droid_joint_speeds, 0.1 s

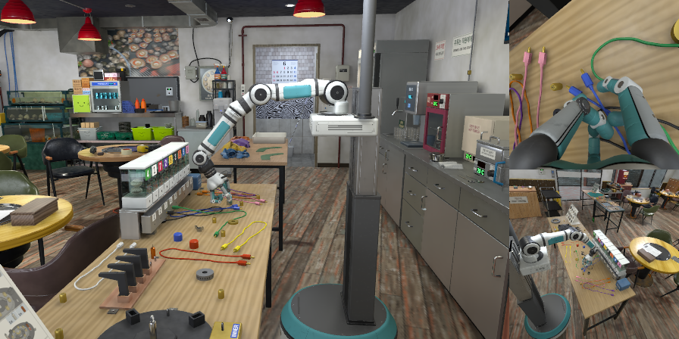R joints -13 84 57 2 70 2, 557 123 875, -51 -9 -85, 84 15 -52, 39, tips 0 28 100, 19 -6 146, 16 22 108, -16 22 108, -19 -7 146. Torso joints 919. Base. Camera 241 1943 1418, 10 -97 -21, -99 -10 -1

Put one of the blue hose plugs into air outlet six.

[0.00, 0.00, 0.00, 0.00, 0.00, 0.00, 0.75, 0.000, 0.000, 0.000, 0.000, 0.000, 0.000, 0.000, 0.000, 0.000, 0.000, 0.000, 0.000, 0.000, 0.000, 0.000, 0.000, 0.000, 0.000, 0.00]
